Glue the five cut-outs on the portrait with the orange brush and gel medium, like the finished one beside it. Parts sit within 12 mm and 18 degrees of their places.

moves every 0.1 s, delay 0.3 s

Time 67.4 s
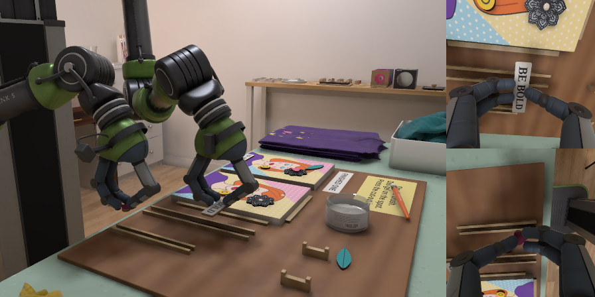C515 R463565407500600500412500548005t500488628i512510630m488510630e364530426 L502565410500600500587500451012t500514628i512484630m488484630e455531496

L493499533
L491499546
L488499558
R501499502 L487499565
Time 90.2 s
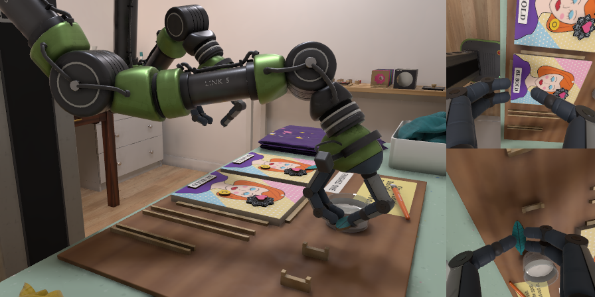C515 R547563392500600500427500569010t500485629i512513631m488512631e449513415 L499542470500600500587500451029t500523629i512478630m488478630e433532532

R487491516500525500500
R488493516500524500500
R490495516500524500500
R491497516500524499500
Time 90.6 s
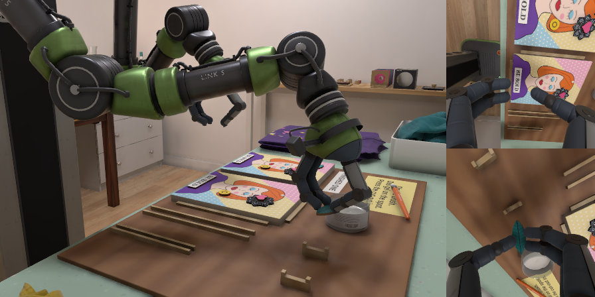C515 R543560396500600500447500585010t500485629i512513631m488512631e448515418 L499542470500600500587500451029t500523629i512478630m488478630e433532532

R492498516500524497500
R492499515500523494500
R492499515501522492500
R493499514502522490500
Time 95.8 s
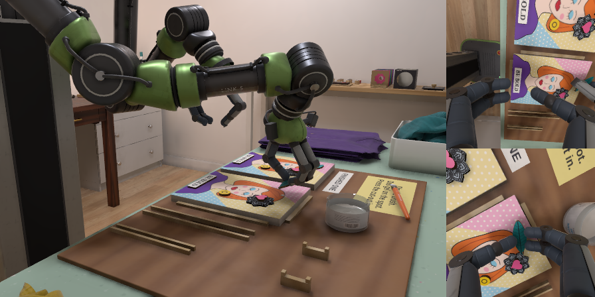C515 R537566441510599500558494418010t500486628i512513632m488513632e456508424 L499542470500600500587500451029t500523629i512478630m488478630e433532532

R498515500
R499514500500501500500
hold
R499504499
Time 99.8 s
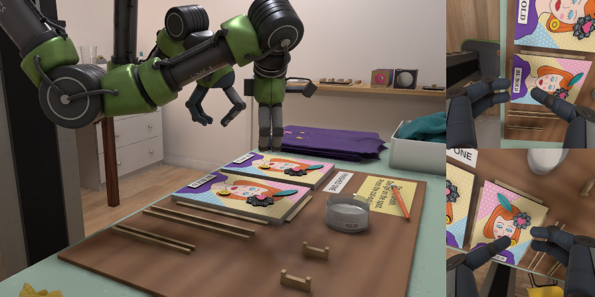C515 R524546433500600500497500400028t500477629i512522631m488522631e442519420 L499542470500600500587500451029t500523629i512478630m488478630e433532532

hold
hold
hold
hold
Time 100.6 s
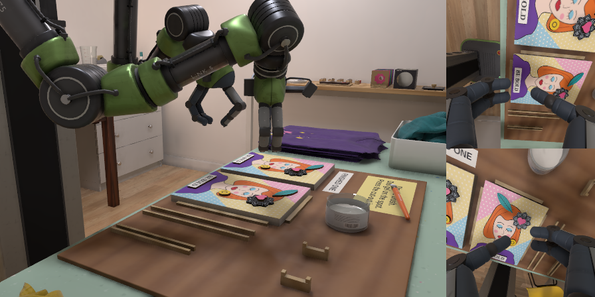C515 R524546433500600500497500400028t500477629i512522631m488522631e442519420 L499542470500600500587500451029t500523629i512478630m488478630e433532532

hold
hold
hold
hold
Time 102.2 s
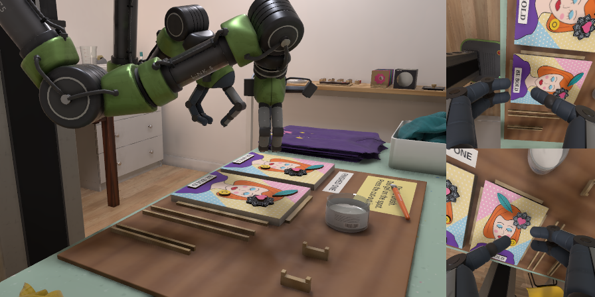C515 R524546433500600500497500400028t500477629i512522631m488522631e442519420 L499542470500600500587500451029t500523629i512478630m488478630e433532532

hold
hold
hold
hold
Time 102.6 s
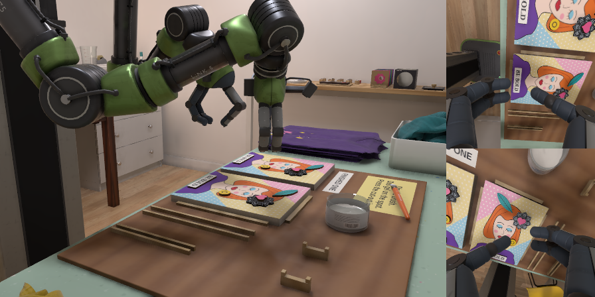C515 R524546433500600500497500400028t500477629i512522631m488522631e442519420 L499542470500600500587500451029t500523629i512478630m488478630e433532532

hold
hold
hold
hold
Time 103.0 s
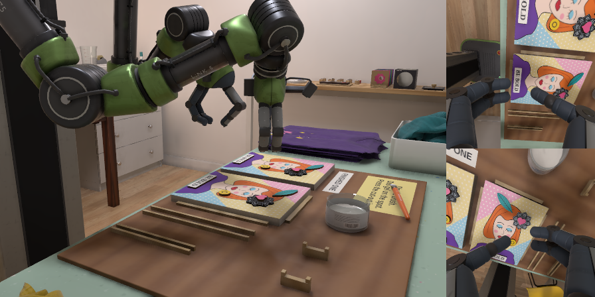C515 R524546433500600500497500400028t500477629i512522631m488522631e442519420 L499542470500600500587500451029t500523629i512478630m488478630e433532532

hold
hold
hold
hold
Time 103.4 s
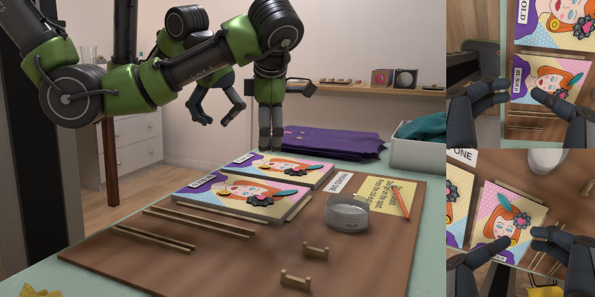C515 R524546433500600500497500400028t500477629i512522631m488522631e442519420 L499542470500600500587500451029t500523629i512478630m488478630e433532532

hold
hold
hold
hold
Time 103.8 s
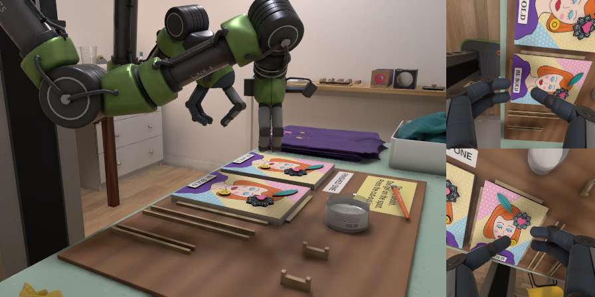C515 R524546433500600500497500400028t500477629i512522631m488522631e442519420 L499542470500600500587500451029t500523629i512478630m488478630e433532532

hold
hold
hold
hold
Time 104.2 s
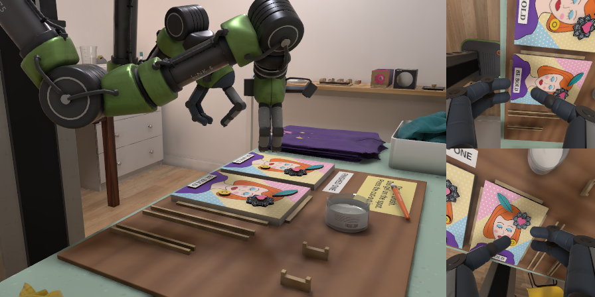C515 R524546433500600500497500400028t500477629i512522631m488522631e442519420 L499542470500600500587500451029t500523629i512478630m488478630e433532532

hold
hold
hold
hold
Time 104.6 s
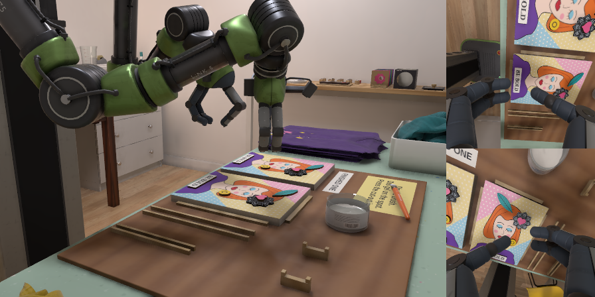C515 R524546433500600500497500400028t500477629i512522631m488522631e442519420 L499542470500600500587500451029t500523629i512478630m488478630e433532532

hold
hold
hold
hold
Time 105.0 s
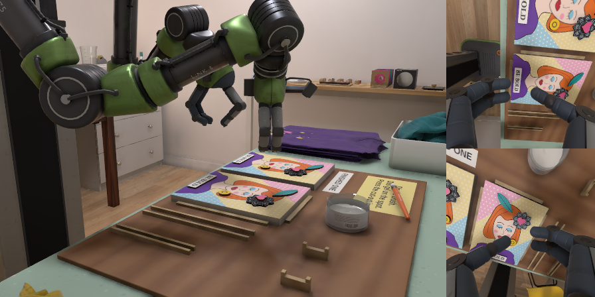C515 R524546433500600500497500400028t500477629i512522631m488522631e442519420 L499542470500600500587500451029t500523629i512478630m488478630e433532532

hold
hold
hold
hold
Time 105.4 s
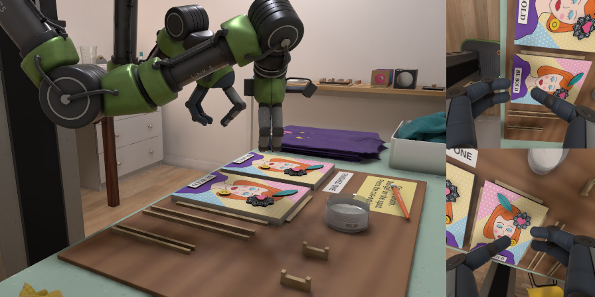C515 R524546433500600500497500400028t500477629i512522631m488522631e442519420 L499542470500600500587500451029t500523629i512478630m488478630e433532532

hold
hold
hold
hold
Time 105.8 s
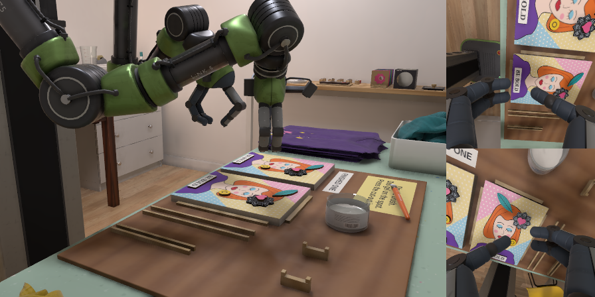C515 R524546433500600500497500400028t500477629i512522631m488522631e442519420 L499542470500600500587500451029t500523629i512478630m488478630e433532532

hold
hold
hold
hold
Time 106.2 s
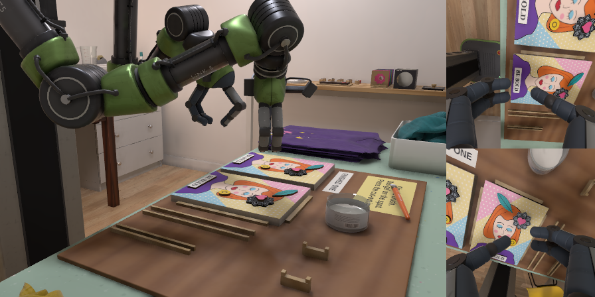C515 R524546433500600500497500400028t500477629i512522631m488522631e442519420 L499542470500600500587500451029t500523629i512478630m488478630e433532532

hold
hold
hold
hold
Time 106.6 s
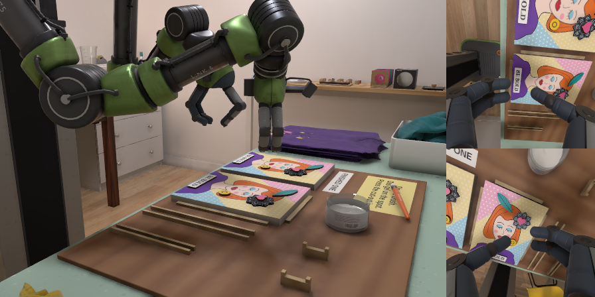C515 R524546433500600500497500400028t500477629i512522631m488522631e442519420 L499542470500600500587500451029t500523629i512478630m488478630e433532532

hold
hold
hold
hold
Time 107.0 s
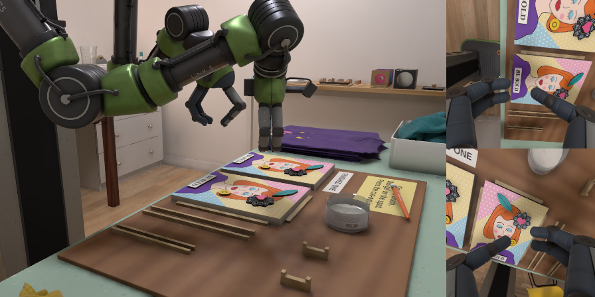C515 R524546433500600500497500400028t500477629i512522631m488522631e442519420 L499542470500600500587500451029t500523629i512478630m488478630e433532532

hold
hold
hold
hold
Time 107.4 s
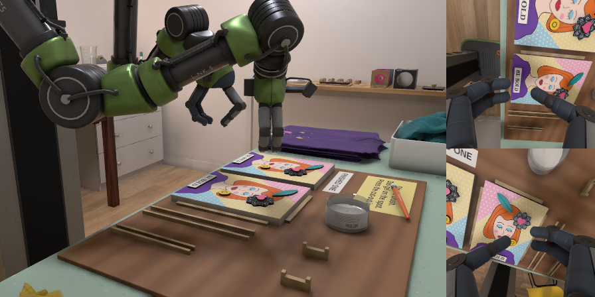C515 R524546433500600500497500400028t500477629i512522631m488522631e442519420 L499542470500600500587500451029t500523629i512478630m488478630e433532532

hold
hold
hold
hold
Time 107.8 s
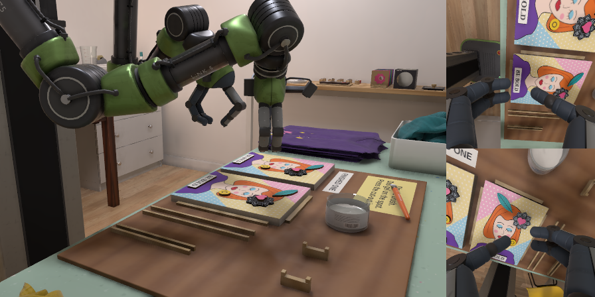C515 R524546433500600500497500400028t500477629i512522631m488522631e442519420 L499542470500600500587500451029t500523629i512478630m488478630e433532532

hold
hold
hold
hold
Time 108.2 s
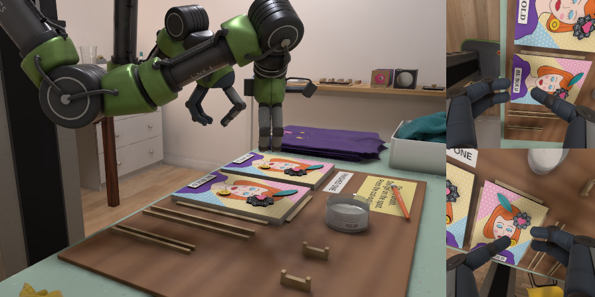C515 R524546433500600500497500400028t500477629i512522631m488522631e442519420 L499542470500600500587500451029t500523629i512478630m488478630e433532532

hold
hold
hold
hold
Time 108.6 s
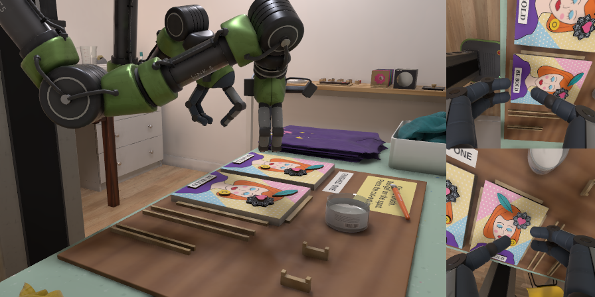C515 R524546433500600500497500400028t500477629i512522631m488522631e442519420 L499542470500600500587500451029t500523629i512478630m488478630e433532532

hold
hold
hold
hold
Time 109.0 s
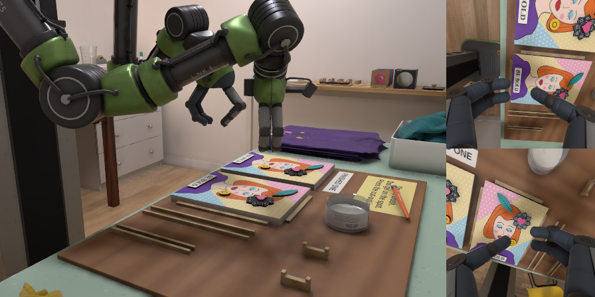C515 R524546433500600500497500400028t500477629i512522631m488522631e442519420 L499542470500600500587500451029t500523629i512478630m488478630e433532532

hold
hold
hold
hold
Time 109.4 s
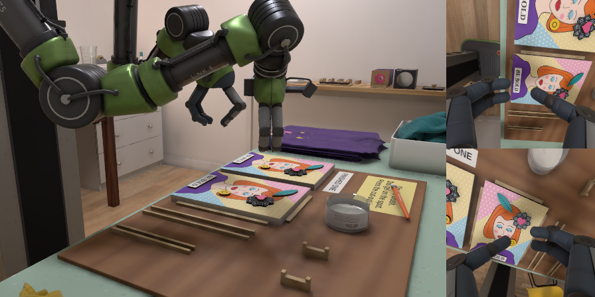C515 R524546433500600500497500400028t500477629i512522631m488522631e442519420 L499542470500600500587500451029t500523629i512478630m488478630e433532532

hold
hold
hold
hold
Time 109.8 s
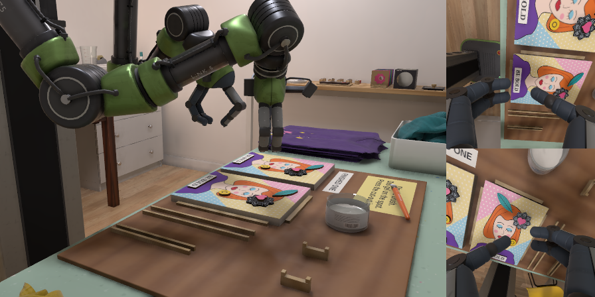C515 R524546433500600500497500400028t500477629i512522631m488522631e442519420 L499542470500600500587500451029t500523629i512478630m488478630e433532532

hold
hold
hold
hold
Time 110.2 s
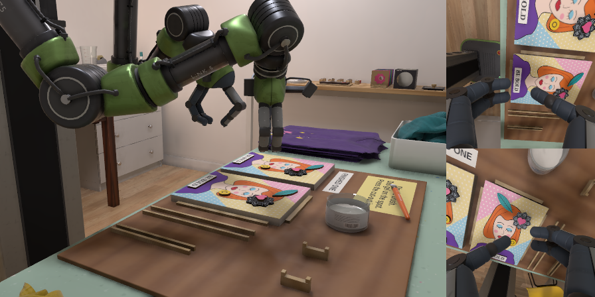C515 R524546433500600500497500400028t500477629i512522631m488522631e442519420 L499542470500600500587500451029t500523629i512478630m488478630e433532532

hold
hold
hold
hold
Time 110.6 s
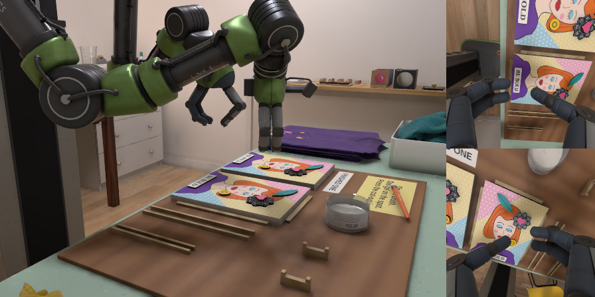C515 R524546433500600500497500400028t500477629i512522631m488522631e442519420 L499542470500600500587500451029t500523629i512478630m488478630e433532532

hold
hold
hold
hold
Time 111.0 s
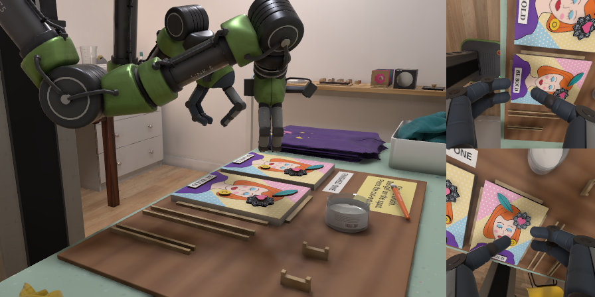C515 R524546433500600500497500400028t500477629i512522631m488522631e442519420 L499542470500600500587500451029t500523629i512478630m488478630e433532532

hold
hold
hold
hold
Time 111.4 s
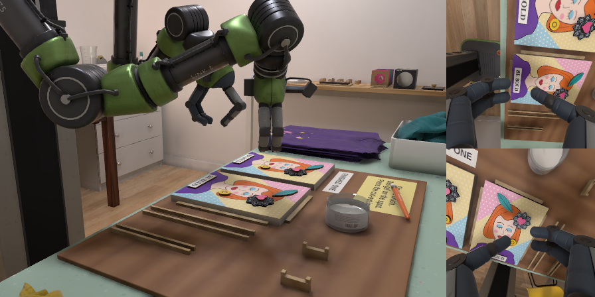C515 R524546433500600500497500400028t500477629i512522631m488522631e442519420 L499542470500600500587500451029t500523629i512478630m488478630e433532532

hold
hold
hold
hold
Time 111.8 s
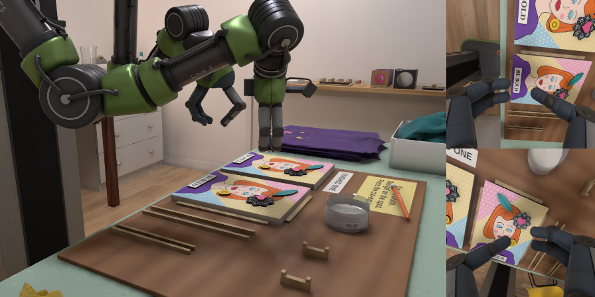C515 R524546433500600500497500400028t500477629i512522631m488522631e442519420 L499542470500600500587500451029t500523629i512478630m488478630e433532532

hold
hold
hold
hold
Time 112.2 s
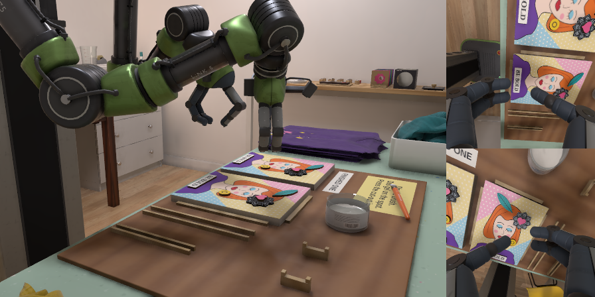C515 R524546433500600500497500400028t500477629i512522631m488522631e442519420 L499542470500600500587500451029t500523629i512478630m488478630e433532532

hold
hold
hold
hold
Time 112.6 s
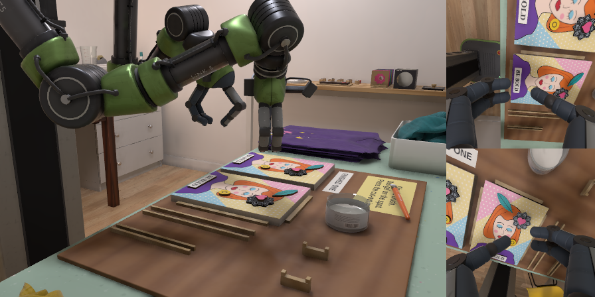C515 R524546433500600500497500400028t500477629i512522631m488522631e442519420 L499542470500600500587500451029t500523629i512478630m488478630e433532532

hold
hold
hold
hold
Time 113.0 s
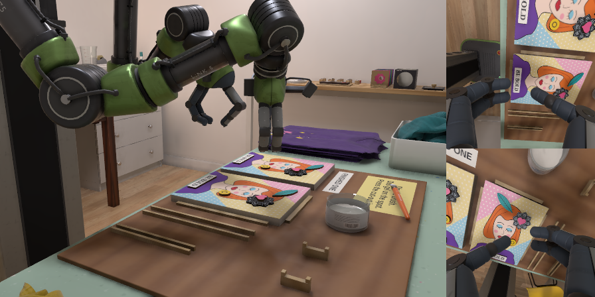C515 R524546433500600500497500400028t500477629i512522631m488522631e442519420 L499542470500600500587500451029t500523629i512478630m488478630e433532532

hold
hold
hold
hold
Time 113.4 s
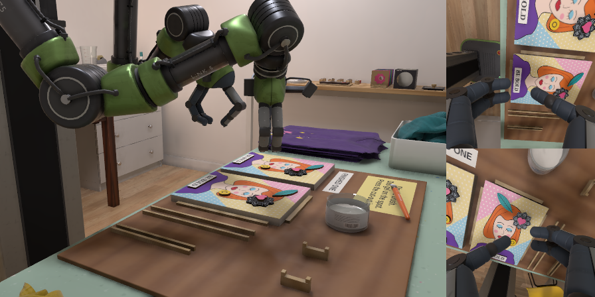C515 R524546433500600500497500400028t500477629i512522631m488522631e442519420 L499542470500600500587500451029t500523629i512478630m488478630e433532532

done
